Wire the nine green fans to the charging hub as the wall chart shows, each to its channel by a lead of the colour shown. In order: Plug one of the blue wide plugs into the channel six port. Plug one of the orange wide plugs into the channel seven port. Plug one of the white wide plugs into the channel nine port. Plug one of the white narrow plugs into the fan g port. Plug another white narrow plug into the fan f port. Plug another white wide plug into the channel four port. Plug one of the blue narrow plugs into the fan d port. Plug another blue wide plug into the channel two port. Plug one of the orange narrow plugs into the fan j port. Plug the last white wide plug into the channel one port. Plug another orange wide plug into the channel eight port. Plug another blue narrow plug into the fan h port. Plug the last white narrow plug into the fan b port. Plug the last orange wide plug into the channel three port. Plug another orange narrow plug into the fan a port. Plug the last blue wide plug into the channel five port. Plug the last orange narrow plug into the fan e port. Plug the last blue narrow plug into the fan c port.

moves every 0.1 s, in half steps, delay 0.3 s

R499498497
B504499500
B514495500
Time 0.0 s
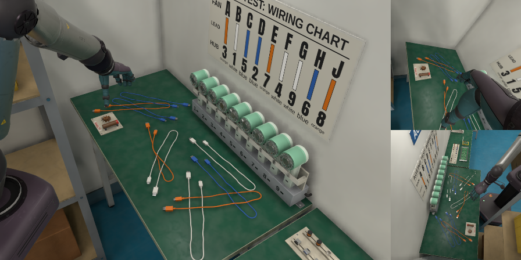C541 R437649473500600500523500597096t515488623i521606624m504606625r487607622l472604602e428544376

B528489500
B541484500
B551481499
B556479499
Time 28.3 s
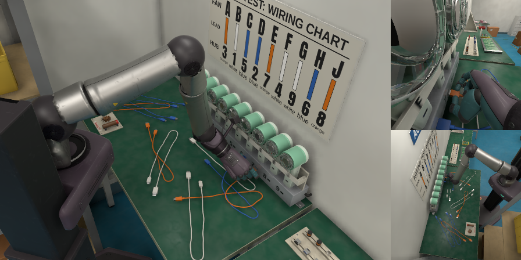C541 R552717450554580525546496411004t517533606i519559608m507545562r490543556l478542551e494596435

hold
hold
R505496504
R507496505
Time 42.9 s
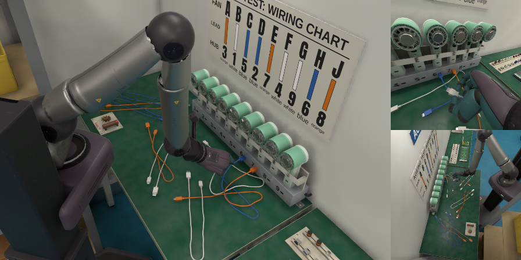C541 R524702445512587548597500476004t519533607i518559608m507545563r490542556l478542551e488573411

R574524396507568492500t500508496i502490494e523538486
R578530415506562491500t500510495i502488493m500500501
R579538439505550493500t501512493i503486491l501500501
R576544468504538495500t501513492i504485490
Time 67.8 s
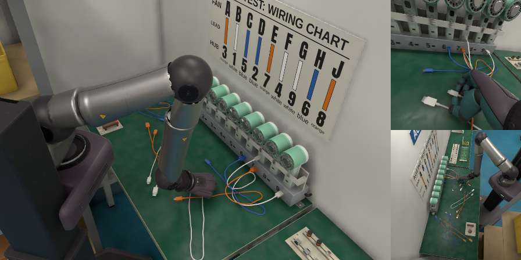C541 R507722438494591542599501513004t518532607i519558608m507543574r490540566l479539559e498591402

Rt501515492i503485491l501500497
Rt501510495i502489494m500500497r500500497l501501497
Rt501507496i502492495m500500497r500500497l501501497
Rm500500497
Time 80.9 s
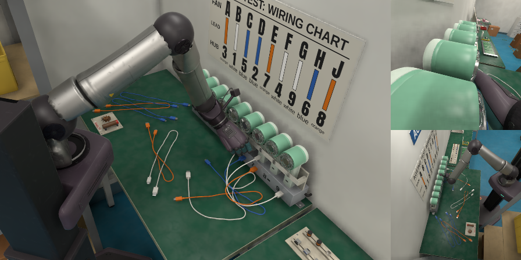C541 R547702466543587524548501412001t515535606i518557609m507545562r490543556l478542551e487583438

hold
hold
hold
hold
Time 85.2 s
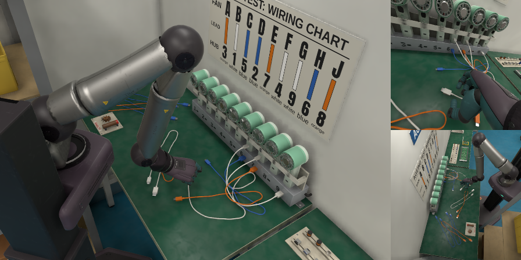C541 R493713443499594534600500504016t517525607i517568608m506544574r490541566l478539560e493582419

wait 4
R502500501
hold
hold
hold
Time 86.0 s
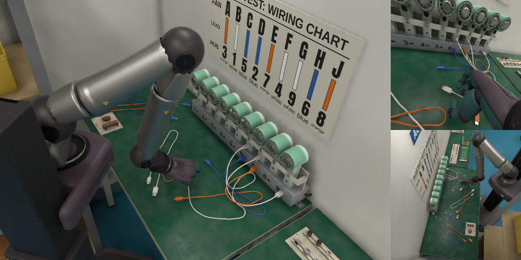C541 R492713443498594534600500506016t517525607i517568608m506544574r490541566l478539560e493583418

hold
R507510509
R516520519500502500500
R520534525
R520538525
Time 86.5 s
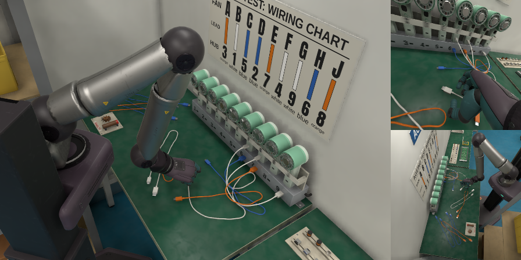C541 R493713443498594534600500506016t517525607i517568608m506544574r490541566l478539560e493583418

R515538517500502500500
R507532509
R501520503
hold
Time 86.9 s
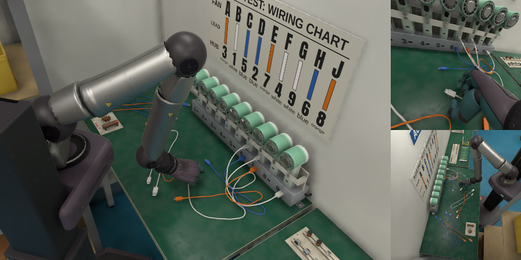C541 R496718447498594534600500505016t517525607i517568608m506544574r490541566l478539560e495587421

hold
hold
R498500499t500505500i500494500
hold
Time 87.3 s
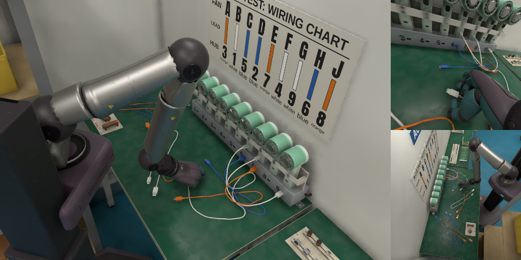C541 R496722447498594534600500504016t517525607i517568608m506544574r490541566l478539560e496591422

hold
R498500499i501494499
Rt500502499i501494499
Rt500502500i501494500
Rt500503500i500495500
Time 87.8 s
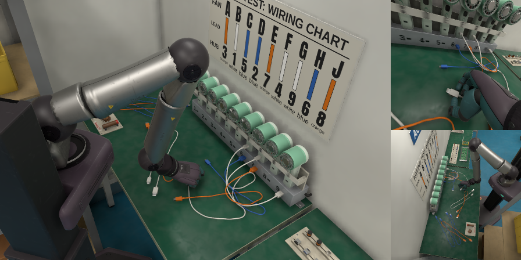C541 R496722447498594534600500504010t517529607i518564608m506544574r490541566l478539560e496591423

Rt501505498i501495497m500500499r500500499l501500499
Rt501511494i502489493m500500497r500500497l501500497
Rt502517491i504485489
Rt501516491m500500497r500500497
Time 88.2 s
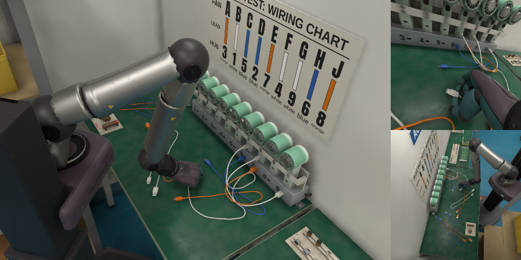C541 R496722447498594534600500504006t517531607i518559609m506544574r490541566l478539560e496591423

R498492499t502518490i504482489m500500497r500500497l500500498
R498480499m500500497l501500498
R500460500t501518490m500500497r500500497l501501498
R501438503503504499500i504482488m500500497r500500497l500501498
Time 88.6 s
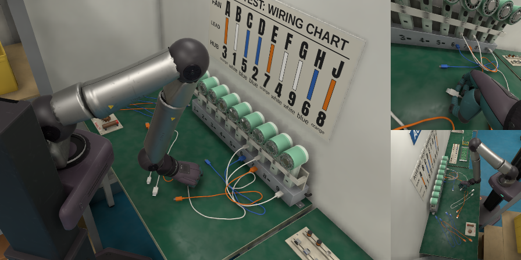C541 R496722447498594534600500504004t518532607i518559608m506544571r490541563l479539557e496591423

R504430517504518500500
R507438535511538500500m500500497r500501497l500500498e466446519
R510454554516554498500
R513466564519564497500m500501497l500501498
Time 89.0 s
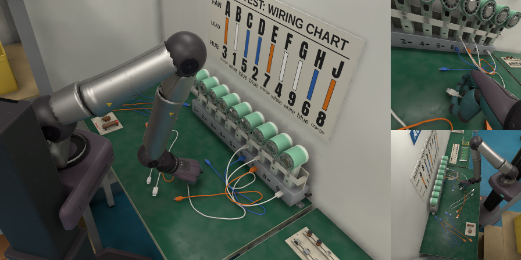C541 R497717448499594534600500504004t518532607i518559609m506544567r490541559l479540554e494586422

R513470568519568495500
R513472568518570492500r499501499
R512478567516570492500
R512488567517570490500
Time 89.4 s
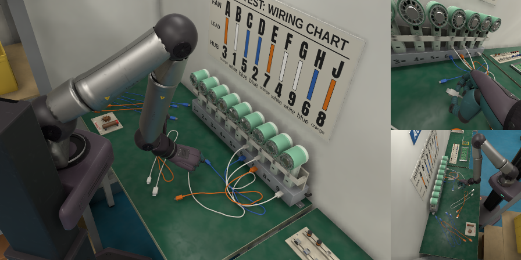C541 R499708455509591540598500478004t518532607i518559609m506544564r491541557l479541552e489579427

R514504571515570489500e494546567
R519522570513568488500
R525536566511558489500
R533546557507542492500
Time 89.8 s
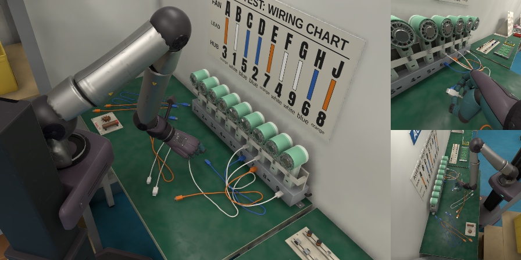C541 R503704466530586542582500443005t518532607i518559609m506545563r490542556l478541551e486580438

R539546546504526495500
R543542537
R544538531501504498500
R540534525
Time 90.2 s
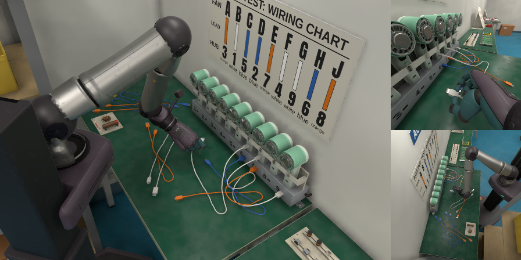C541 R507709478548581534558500419005t518532607i518559609m506545563r490542556l478541551e486591448

R531528519
hold
hold
hold
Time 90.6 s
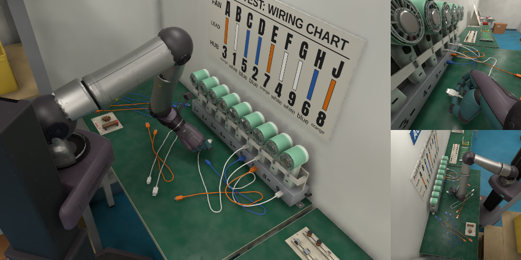C541 R515715483551580532554500416005t518532607i518559609m506545563r490542556l478541551e487599452

hold
hold
R512498507498502499500
R526500515496502498500
R536500523497502497500
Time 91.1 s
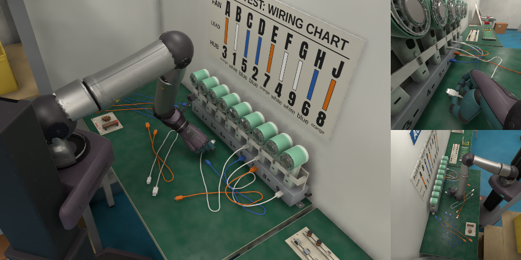C541 R517718485551580532554500416005t518532607i518559609m506545563r490542556l478541551e487601452

R538500524497502497500
R531500519
R524498514
R516498509
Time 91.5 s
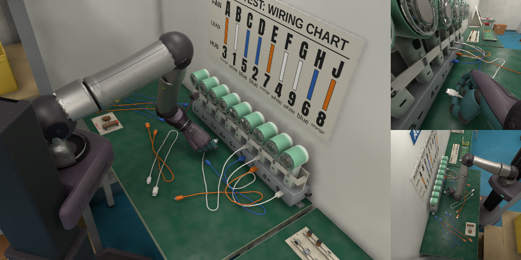C541 R520718487552580531553498415005t518532607i518559609m506545563r490542556l478541551e487602453

R511498505
R507496503500502500500
R504492502502504501500
R504490502502506501500
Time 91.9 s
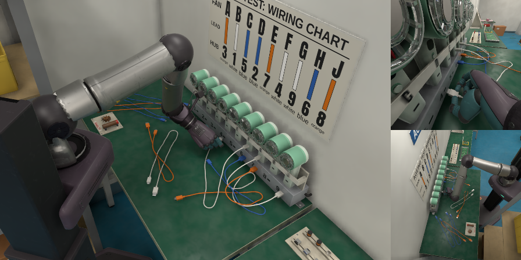C541 R525718490552580530553497415005t518532607i518559609m506545563r490542556l478541551e487603454

R504488502504508502500
R505488504
R505488504504506502500
R505490504502504501500i504481487r500501500
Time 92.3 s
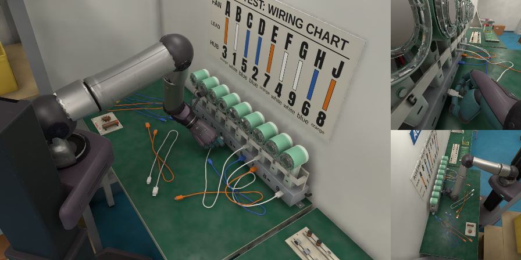C541 R526717490553580529551498414005t517532607i518559609m506545563r490542556l478541551e487603453

hold
hold
hold
R505496504501500498500
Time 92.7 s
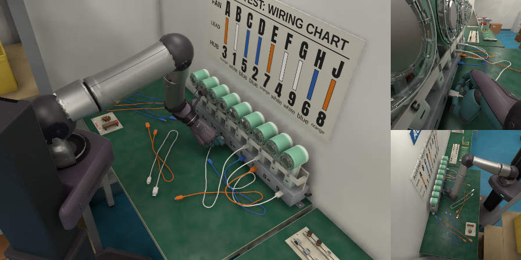C541 R526716490553580529548499412004t516533607i518559609m506545563r490542556l478541551e487603453

R507496505503500497500
R508496507504500495500
R510496508504500495500t505517491
R511496511503500493500
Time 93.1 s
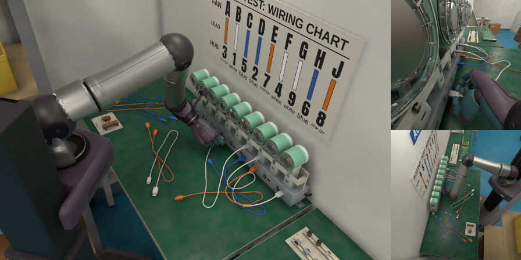C541 R527716490553580528548499412004t515533607i518559609m506545563r490543556l478541551e487603453

R513496510
R513496510504500495500
R513496510504500495500
Re503508499
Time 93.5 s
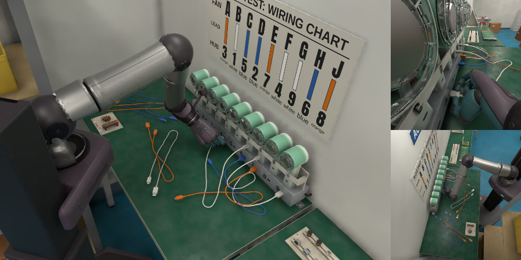C541 R527716491555578529547499412004t515533607i518559609m506545563r490543556l478541551e487603453

R510498508
Rt504518490
hold
hold
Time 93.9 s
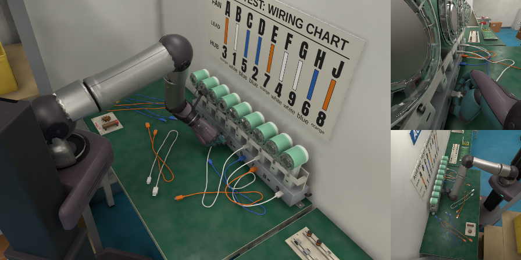C541 R528716492557576530547500412004t515533607i518559609m506545563r490543556l478541551e487604454

R501498503
R498498499i504481488
Rt503512493i502487491m500500502r500499502l500500501
R498498499t502502498i500500497m500500506r500497504l501498503
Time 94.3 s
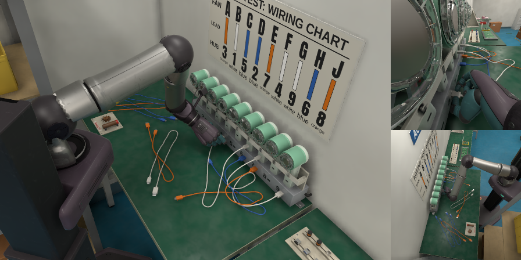C541 R529716492557576530547500412004t515533607i518559609m506545563r490543556l478541551e487604454

Rt502495499i499509499m500497509r500498508l501498507
Rt502493499i499510499m500499507r500499507
Rt501491501i499509500m500500503r500500505
Rt500495501i500503500m500501503l500500502
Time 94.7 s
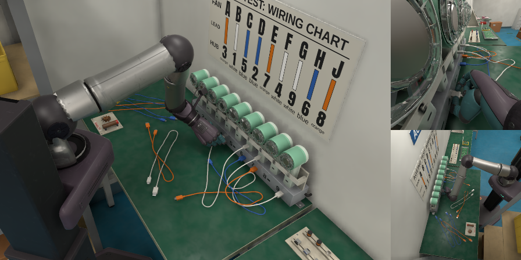C541 R529715492557576531547500412004t516533606i518560608m506544566r490541559l479540553e487604454

Rt500499501r500500502
R496496498i500499500r500500502
R487486490m500500501r500500502
R473472482
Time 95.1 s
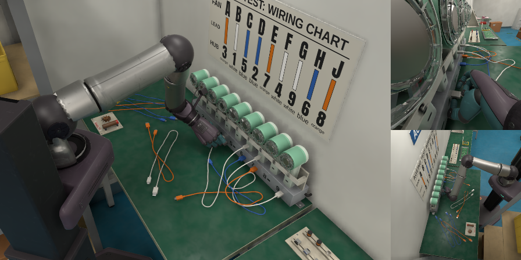C541 R529715492557576531547500412017t517524606i517569608m506544573r490540565l479539559e487604453

R448458468
R423452462500502500500r500500499
R393452476498514506500t500503499i501497499m500500499r500500498
R369456503493528512500t500501500i500499500m500500501r500500499e475478524
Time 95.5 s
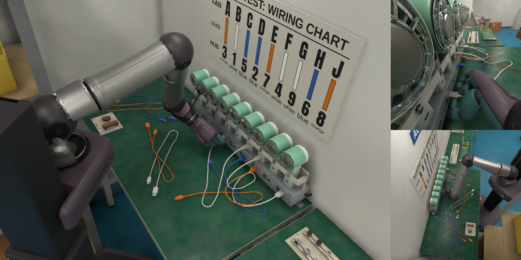C541 R526713490557576531547500412016t517525607i517569608m506543574r490540567l479539559e487602453

R356462541492544519500t500504499i501496499m500500499r500500499l500500499
R353470570490554524500t500499500i500500501m500500501r500500501l500500501
R361478599493560527500t500502499i500497499m500500499r500500499l500500499
R371488620494564532500t500499500i500501500m500500501r500500501l500500501
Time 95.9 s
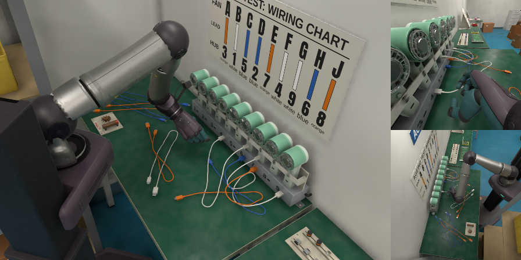C541 R509706488557578525539500408014t517527606i518567607m506543574r490540566l479539559e484595453

R383500634497566533500i500501500
R390516639499566534500
R396534633504564532500
R403548622506560528500
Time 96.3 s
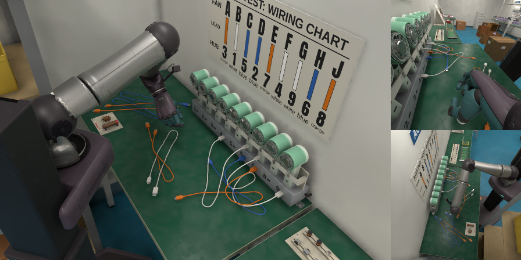C541 R487702503550587504507500400012t517528606i518566607m506543574r490540566l478539559e478600464

R420550597506550522500r500500499
R438546572506538517500
R461530542506524511500
hold
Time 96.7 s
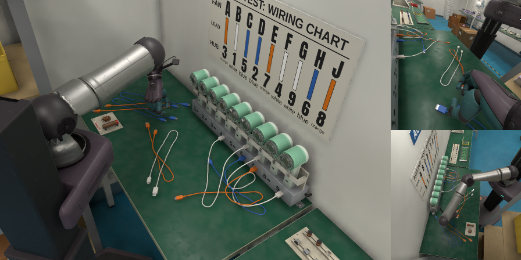C541 R471708524533594490472500404013t517527606i518567607m506543575r490540567l478539560e466618478

R493506506
hold
hold
hold
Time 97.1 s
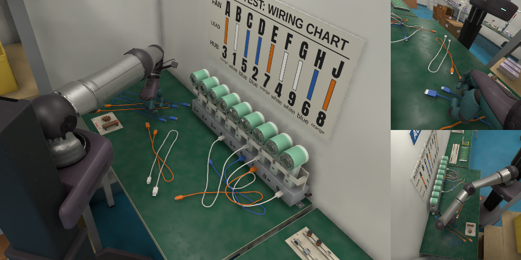C541 R464713532525596488459500409013t517527606i518567607m506543575r490540566l478539560e456630484

R507510483497500497500
R514520467497500492500
R520532456496502490500
R520538456496502490500
R513538469
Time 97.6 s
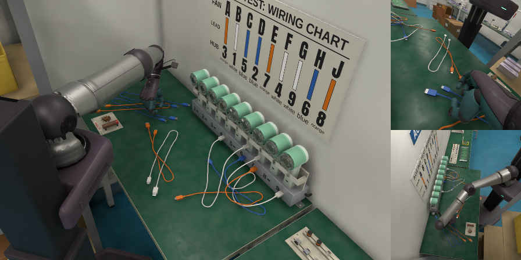C541 R464713531526596488459500409013t517527606i518567607m506543575r490540566l478539560e456631484

R508532481
R503520493
hold
R496502505
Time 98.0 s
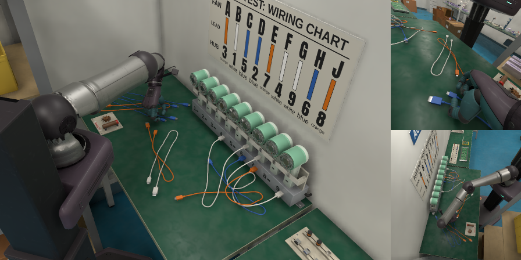C541 R467719525531594486458500409013t517527606i518567607m506543575r490540566l478539560e460631481

R493500508
R493500508t500499501
Rt499499501
hold
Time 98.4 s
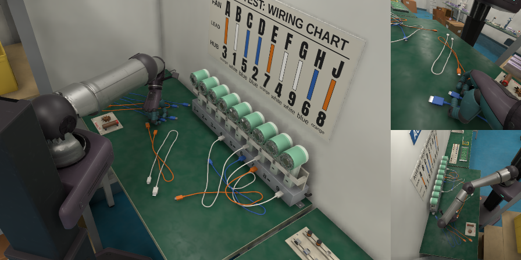C541 R467722524531594485458500409013t518528606i518567607m506543575r490540566l478539560e459633481

hold
hold
R501498498t499504500i500495500
hold
R501500498t499504500
